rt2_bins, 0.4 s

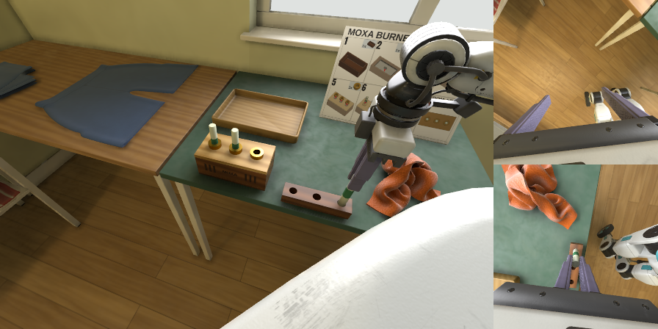R 269 -385 921, 0 0 -100, -66 75 0, 17. L 399 300 1013, 0 0 -100, 0 -100 0, 128. Base. Head -30 48. Camera 138 -40 1290, 58 -34 -74, -50 -87 0

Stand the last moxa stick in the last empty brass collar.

0 169 152 168 128 128 128 233 128 128 128 128 128 128 0 128 128 128 128 128
